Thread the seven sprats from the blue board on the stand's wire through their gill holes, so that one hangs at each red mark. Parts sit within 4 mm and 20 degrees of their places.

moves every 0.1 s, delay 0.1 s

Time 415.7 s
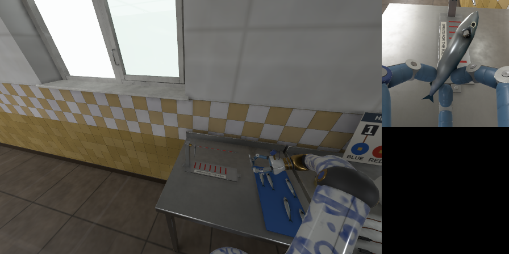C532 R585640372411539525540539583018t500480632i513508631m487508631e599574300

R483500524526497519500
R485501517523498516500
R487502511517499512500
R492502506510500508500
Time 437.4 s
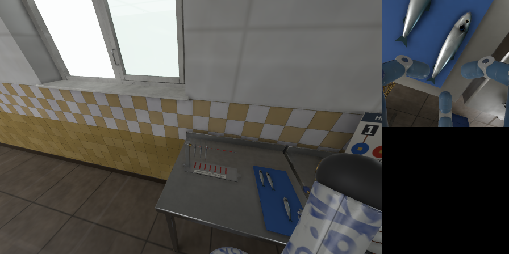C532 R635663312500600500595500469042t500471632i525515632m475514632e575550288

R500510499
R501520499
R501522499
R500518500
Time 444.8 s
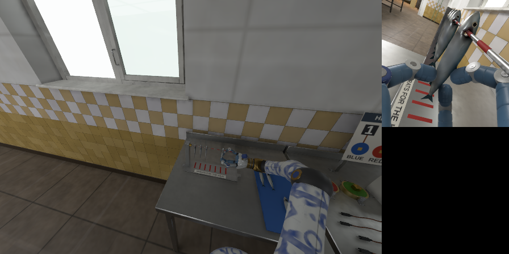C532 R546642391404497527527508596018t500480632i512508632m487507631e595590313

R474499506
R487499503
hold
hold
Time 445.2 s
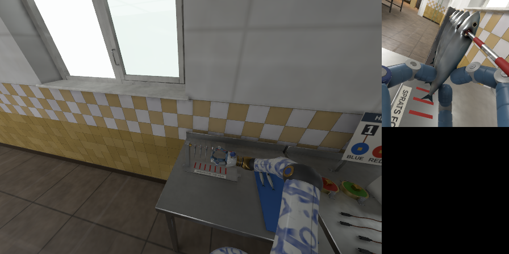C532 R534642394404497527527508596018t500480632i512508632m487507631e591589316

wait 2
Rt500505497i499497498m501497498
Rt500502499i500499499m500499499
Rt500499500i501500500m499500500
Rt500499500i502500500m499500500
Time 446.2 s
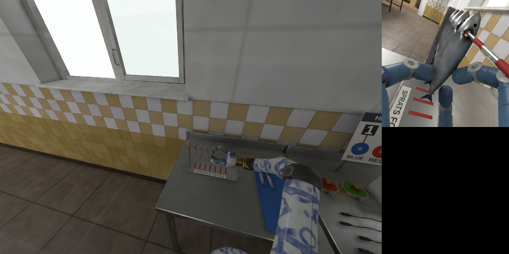C532 R534642394404497528527508596023t500477632i514510631m485509631e591589316

Rt500497500i507503501
hold
Rt500502500
hold
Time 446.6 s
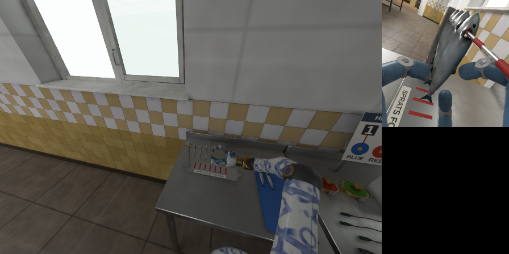C532 R534642394404497528527508596038t500472632i523513632m477513632e591589316

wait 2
R502500499t500498500i502501500m498502500
R511501497
R522501495
R534500492
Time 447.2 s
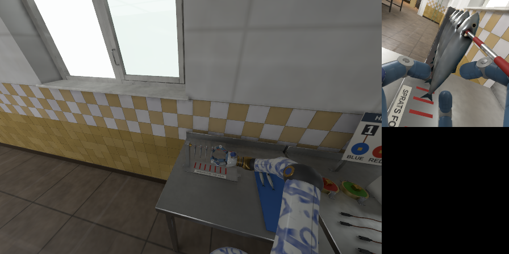C532 R535642393404497528527508596040t500472632i524514632m476514632e592589315

R543500489
R547500488
R548501488
R550501488495500497500
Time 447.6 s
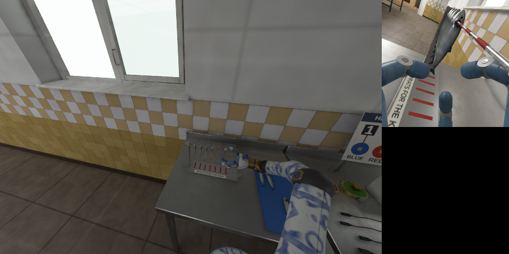C532 R552642389404497528528508596042t500471632i525514632m475515632e598590312

R553500487489500494500
R554498483482501490500e504488491
R552498479476502487500
R548498474473504485500
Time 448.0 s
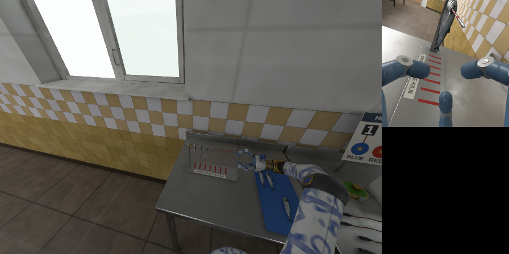C532 R574643384404509528529520593042t500471632i525514632m475515632e602590307

R545499469472506484500
R541500464473508484500
R538501461473509483500
R534502460474511483500
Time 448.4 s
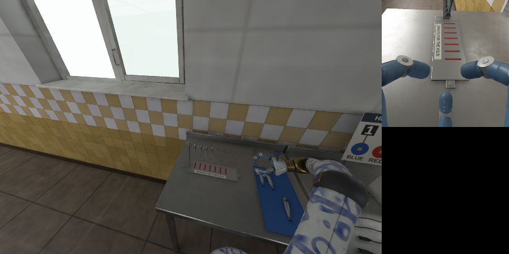C532 R593644371412540526544546577042t500471632i525514632m475515632e601578301

R531503460475512483500
R528504460476514483500
R526506460477515482500
R524507462479516482500
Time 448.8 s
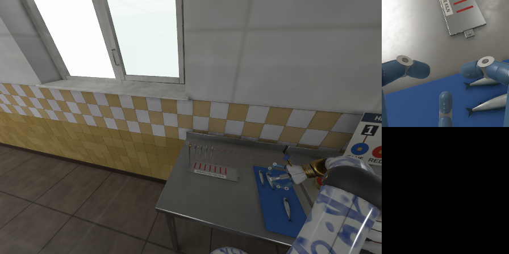C532 R607646354429567522567556549042t500471632i525514632m475515632e595566295

R521509464480517482500
R519511466481519481500
R516513468482520480500
R513514473484521480500
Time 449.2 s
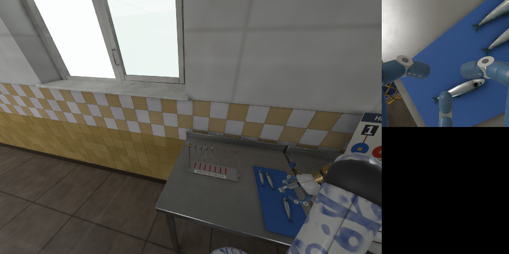C532 R617651338453587514588545514042t500471632i525514632m475515632e586557291

R510516478486521479500
R506518483488521479500
R503518488491520480500
R501515494493516484500
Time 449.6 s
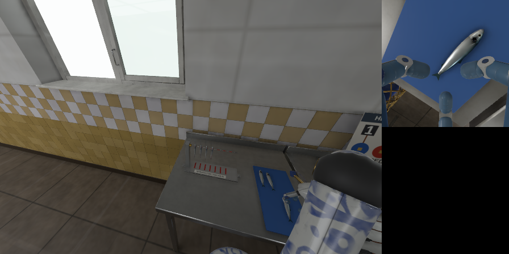C532 R623657328482598505596518478042t500471632i525514632m475515632e575551290

R500511498496511489500
R500507500498506494500
R500503500499502497500
hold
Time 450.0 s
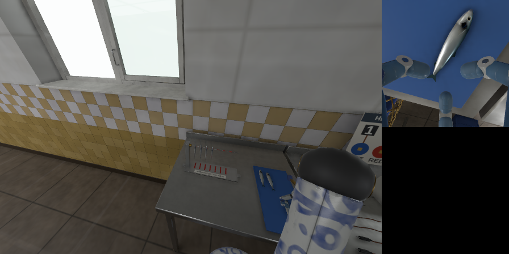C532 R624662326499600500592501461042t500471632i525514632m475515632e569550292

R499500500
hold
hold
R500512501
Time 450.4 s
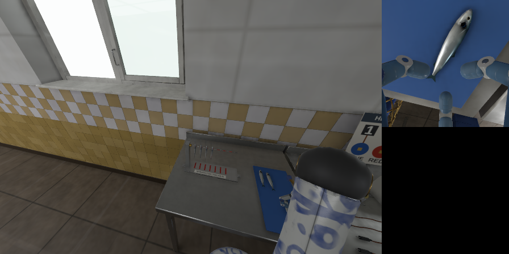C532 R624663326500600500592500461042t500471632i525514632m475515632e568550292

R501523502
R502524502
R501518501
R500513500
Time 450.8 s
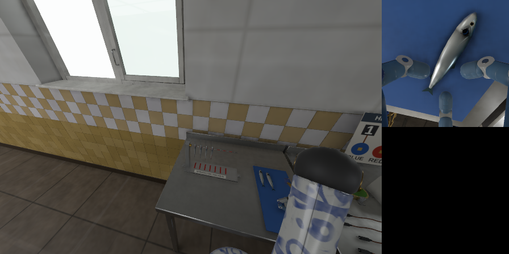C532 R624671327500600500592500461042t500471632i525514632m475515632e571553296

R500509500
hold
Rt500500501
Rt500506501i497498501m503498501
hold
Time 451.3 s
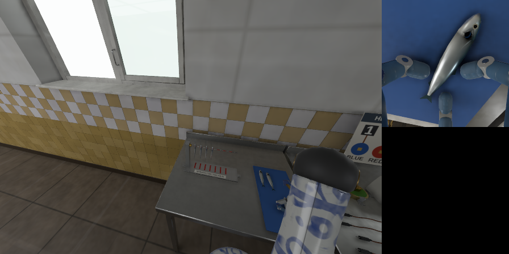C532 R624673327500600500592500461042t500471632i525514632m475515632e572554298

Ri496498501
Rt500503500i496498500m504497500
Ri496498500
Rt500502500i496498500m504498500
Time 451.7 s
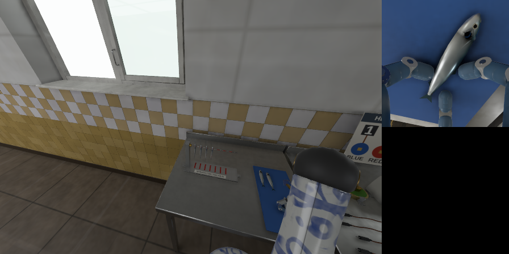C532 R624673327500600500592500461034t500476633i522513632m478513632e572554297

R500503499t500503500i496498500m504498500
Ri496498501
Rt500503501i496498501m503498501
Rt500503501i496498501m503498501
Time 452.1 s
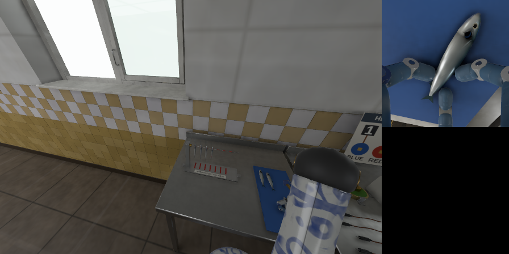C532 R624673327500600500592500461027t500478632i518511632m482511632e572554297

Rt500498500i496497500m504498500
Rt500500499i499499500m500499500
Rt500502498i497498498m502498498
Rt500505498i495498497m504498497
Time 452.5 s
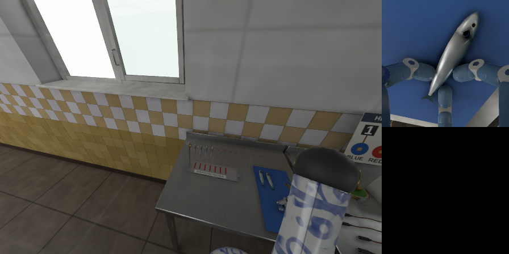C532 R624673327500600500592500461024t500478632i517509632m484509632e572554297

Rt500506498i493497497m506497497
hold
R500500499i496496498
R500496499t500505499i498495498m502497499
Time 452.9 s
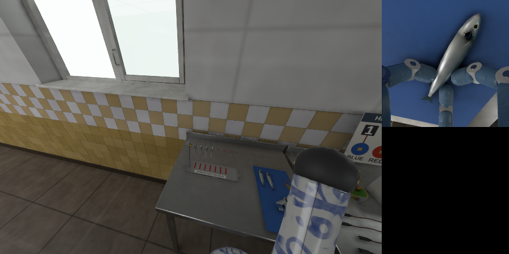C532 R624673327500600500592500461018t500480631i512509631m487509630e572554297

R500489499t500506498m502496499
R500482500
R501480500
R500480500i498494498
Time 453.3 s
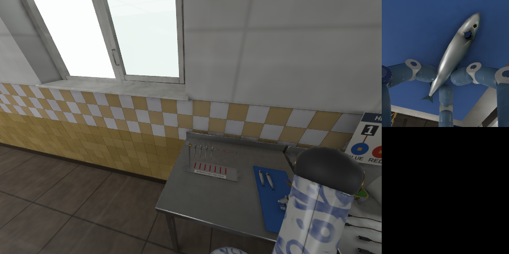C532 R624668327500600500592500461018t500480632i512509631m488508631e571552296

R500485500
R500492500
hold
R500500500
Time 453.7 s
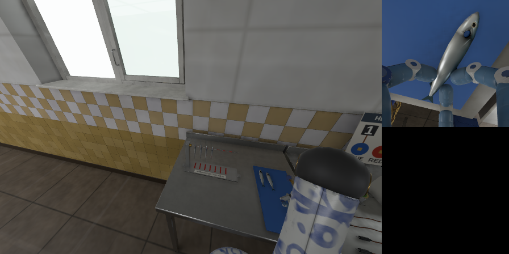C532 R624663327500600500592500461017t500480632i512509631m488508631e569550293

hold
R499496501501498503500i499493498m500496499
R498488503502493507500
R495479509505487512500
R488474518508480518500
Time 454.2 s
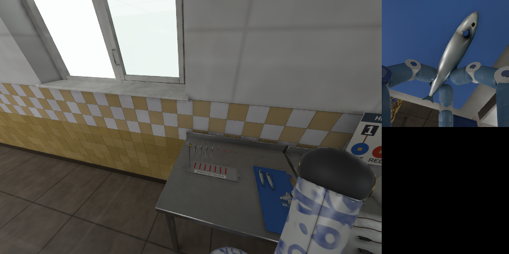C532 R624661327496600501594504465017t500480632i512508632m488508631e570550292

R482475526511476522500
R478478531514475523500
R477482533516476522500
R476485534518477522500
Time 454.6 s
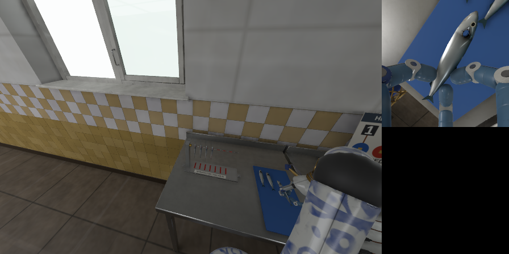C532 R616651337467594509594533498017t500480632i512508632m488508631e578552291

R475488535520479522500
R474490535523480522500m500495499
R473491535525481521500
R473492535526483520500
